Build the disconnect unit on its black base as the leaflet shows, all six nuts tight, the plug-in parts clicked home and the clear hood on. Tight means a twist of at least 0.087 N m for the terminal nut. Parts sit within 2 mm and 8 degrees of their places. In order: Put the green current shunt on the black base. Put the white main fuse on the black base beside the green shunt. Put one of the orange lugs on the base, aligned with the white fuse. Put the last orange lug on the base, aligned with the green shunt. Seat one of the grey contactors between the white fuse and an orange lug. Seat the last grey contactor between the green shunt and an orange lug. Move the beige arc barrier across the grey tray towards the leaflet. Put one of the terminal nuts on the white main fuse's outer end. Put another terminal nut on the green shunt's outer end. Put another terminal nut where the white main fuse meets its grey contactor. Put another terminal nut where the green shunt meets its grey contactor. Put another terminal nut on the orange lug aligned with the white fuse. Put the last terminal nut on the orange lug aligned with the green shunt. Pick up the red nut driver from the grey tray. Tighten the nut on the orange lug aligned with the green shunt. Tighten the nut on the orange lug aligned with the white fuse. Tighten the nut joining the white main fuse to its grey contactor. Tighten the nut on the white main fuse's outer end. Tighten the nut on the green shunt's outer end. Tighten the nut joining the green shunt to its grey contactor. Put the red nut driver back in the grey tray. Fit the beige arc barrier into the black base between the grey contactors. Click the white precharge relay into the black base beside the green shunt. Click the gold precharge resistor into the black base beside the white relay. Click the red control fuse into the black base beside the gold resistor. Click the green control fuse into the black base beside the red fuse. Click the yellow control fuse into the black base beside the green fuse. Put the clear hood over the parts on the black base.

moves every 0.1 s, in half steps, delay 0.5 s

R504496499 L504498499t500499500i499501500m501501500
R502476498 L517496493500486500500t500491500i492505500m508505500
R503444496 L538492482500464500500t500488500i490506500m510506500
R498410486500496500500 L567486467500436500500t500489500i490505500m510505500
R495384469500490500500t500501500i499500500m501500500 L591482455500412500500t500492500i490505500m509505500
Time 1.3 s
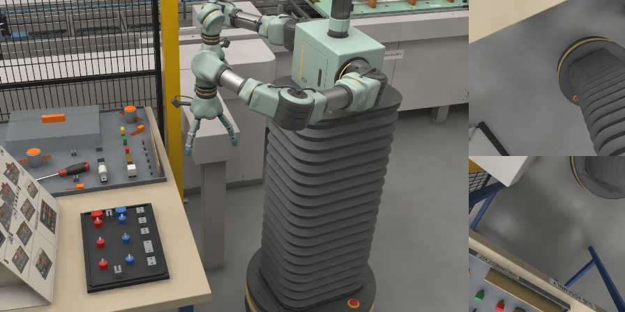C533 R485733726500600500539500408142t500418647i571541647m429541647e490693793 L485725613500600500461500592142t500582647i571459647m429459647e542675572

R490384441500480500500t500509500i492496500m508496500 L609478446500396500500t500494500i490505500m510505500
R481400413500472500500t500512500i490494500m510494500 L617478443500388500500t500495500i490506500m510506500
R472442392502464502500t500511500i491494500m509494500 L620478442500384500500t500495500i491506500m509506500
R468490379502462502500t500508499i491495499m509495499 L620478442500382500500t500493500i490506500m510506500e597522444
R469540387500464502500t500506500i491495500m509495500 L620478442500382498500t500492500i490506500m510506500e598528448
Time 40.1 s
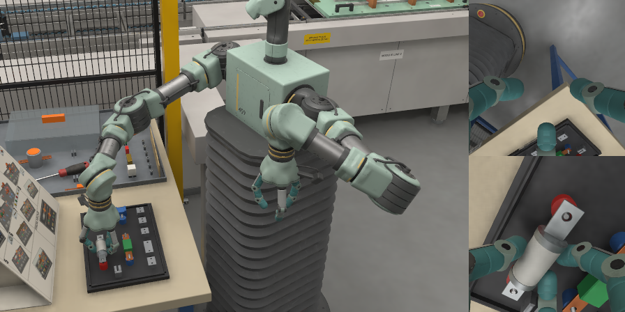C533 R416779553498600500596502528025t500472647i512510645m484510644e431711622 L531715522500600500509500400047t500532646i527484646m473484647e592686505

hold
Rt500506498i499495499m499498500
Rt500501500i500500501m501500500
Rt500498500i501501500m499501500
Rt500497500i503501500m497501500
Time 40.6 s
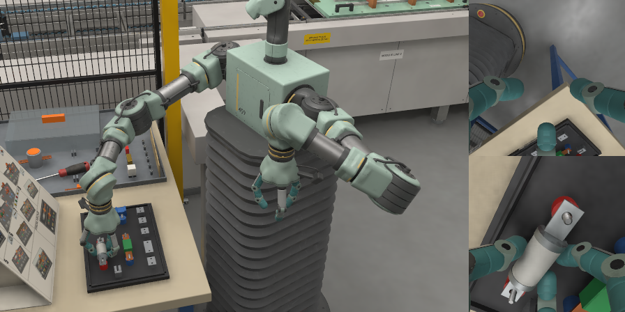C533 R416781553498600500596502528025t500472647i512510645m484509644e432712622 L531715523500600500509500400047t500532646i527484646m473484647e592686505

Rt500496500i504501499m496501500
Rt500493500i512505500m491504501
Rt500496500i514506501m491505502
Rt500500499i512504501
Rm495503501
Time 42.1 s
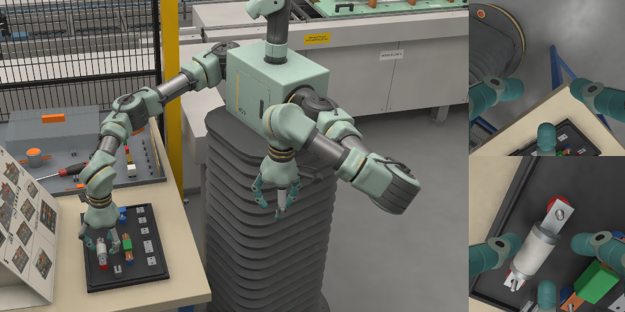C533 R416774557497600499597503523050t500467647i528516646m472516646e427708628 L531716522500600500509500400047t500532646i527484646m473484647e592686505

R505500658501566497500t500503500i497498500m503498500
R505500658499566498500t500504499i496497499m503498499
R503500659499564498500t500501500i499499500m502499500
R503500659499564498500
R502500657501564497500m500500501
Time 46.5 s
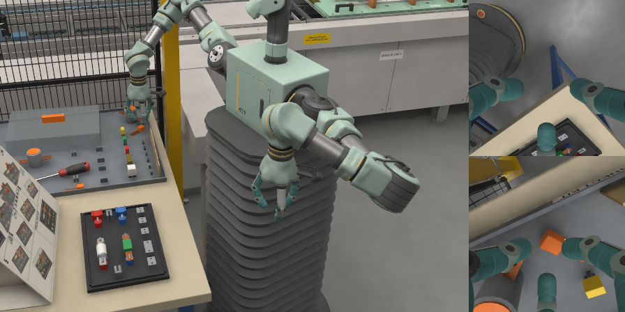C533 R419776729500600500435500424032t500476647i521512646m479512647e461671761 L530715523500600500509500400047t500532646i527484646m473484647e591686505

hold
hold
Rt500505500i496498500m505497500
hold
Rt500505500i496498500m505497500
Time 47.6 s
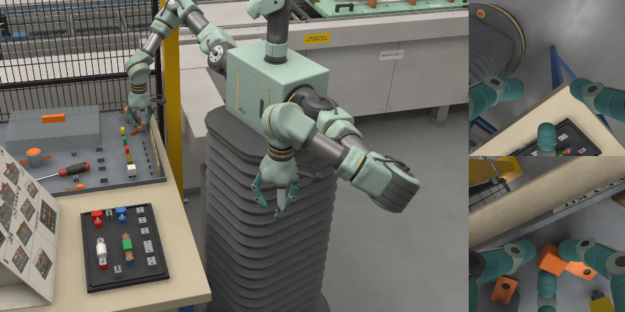C533 R419784729500600500435500424022t500481647i517510647m484509647e458675760 L530715523500600500509500400047t500532646i527484646m473484647e591686505

Rt500502498i495497498m506497497
Rt500505496i488493494m513493493
Rt500509494i482490491m518490490
Rt500510494m518491490
Ri483493492m517493491
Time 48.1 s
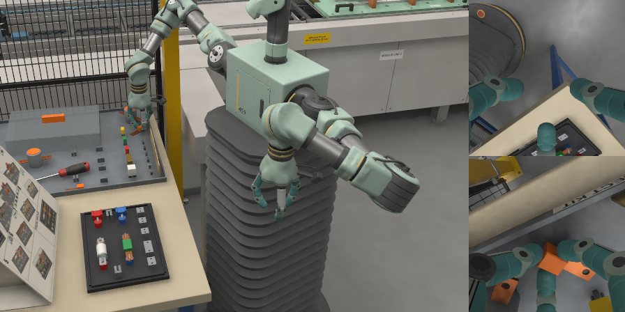C533 R419784729500600500435500424016t500488647i517510647m484508647e458675760 L530715523500600500509500400047t500532646i527484646m473484647e591686505

hold
Ri483494491
hold
hold
R501470493500498500500
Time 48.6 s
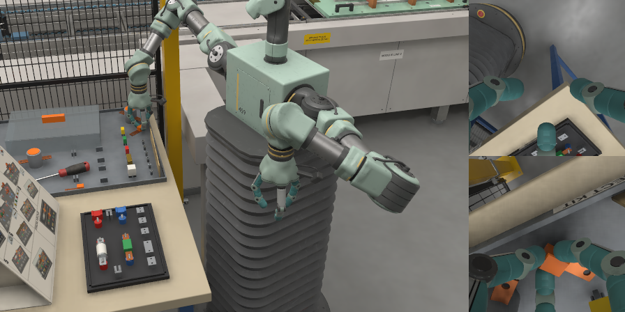C533 R419784729500600500435500424011t500490645i515507646m486506646e458675760 L530715523500600500509500400047t500532646i527484646m473484647e591686505

R500444480500496500500
R494430443498488501500m518494490
R490436406497480499500
R486454372499472498500
R484470356499470498500
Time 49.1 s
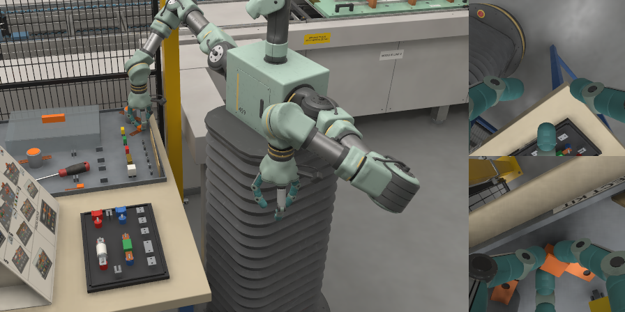C533 R419783729500600500435500424011t500491645i515507646m486506646e458675760 L530715523500600500509500400047t500532646i527484646m473484647e591686505

R481480351500468500500
R481484351500468500500
R483484350498468501500
R483484350498468501500t500508496i482494491m519495491
R485484349498468501500e411624409
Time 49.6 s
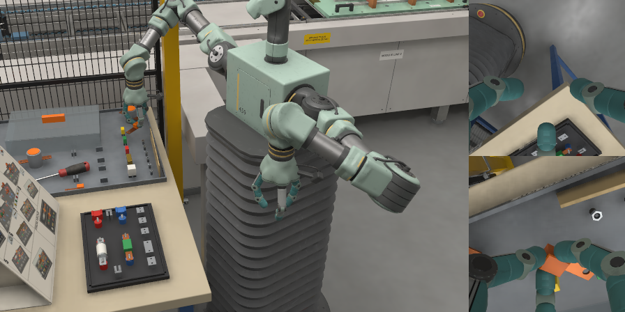C533 R417772711501600500445500416011t500491645i515507646m486506646e454677758 L531715523500600500509500400047t500532646i527484646m473484647e591686505

R485484349500468500500e406606389
R484486347499468498500e408588375
R482486348500468500500
R482484348500468500500
R483484350498468501500
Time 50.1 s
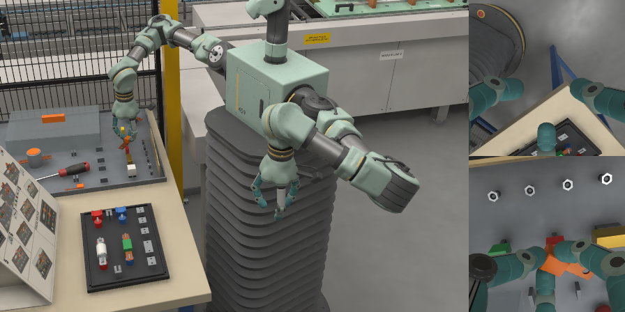C533 R413770682501600499465500406011t500491645i515507646m486507646e438700747 L530715523500600500509500400047t500532646i527484646m473484647e592686505

R483484350498468501500
R484484352498468501500
R483484350498468501500i481495490m519494489
R483484350498468501500
R483486350498468501500
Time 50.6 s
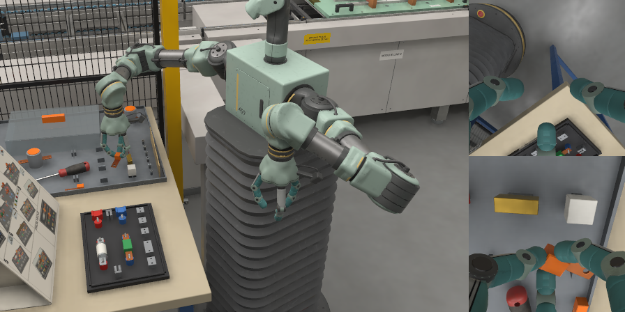C533 R409768652502600500486500401011t500491645i515508646m486507646e421714721 L530715523500600500509500400047t500532646i527484646m473484647e592686505

R484490352498468501500
R485498353498468501500
R485512364498470501500t500507497m519495490
R489532397498478501500
R493548435498486501500
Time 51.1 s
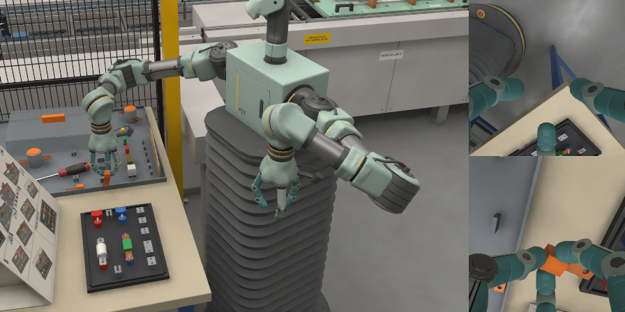C533 R406765625502600499506499400011t500491645i515508646m486507646e413716698 L530715523500600500509500400047t500532646i527484646m473484647e592686505

R498544472
hold
hold
hold
hold
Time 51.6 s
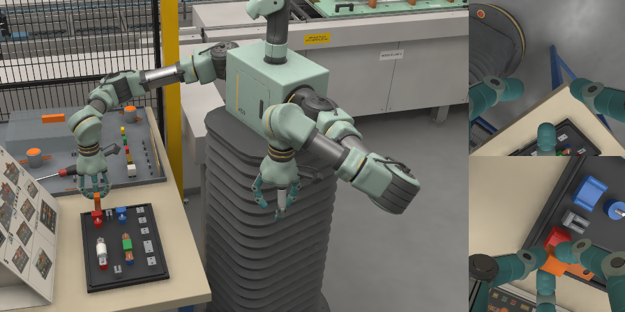C533 R402767598503600499525499403011t500491645i514508646m486507646e412714670 L531716522500600500509500400047t500532646i527484646m473484647e592686505

hold
hold
Rt500506497m520495490
R499496507
hold
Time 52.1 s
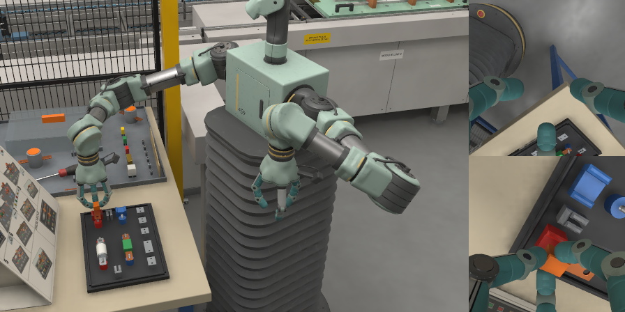C533 R402772596502600499527498404011t500491645i514508646m486507646e413717666 L531715523500600500509500400047t500532646i527484646m473484647e592686505

hold
hold
hold
R499498503
R498498505499500498500
R499500507
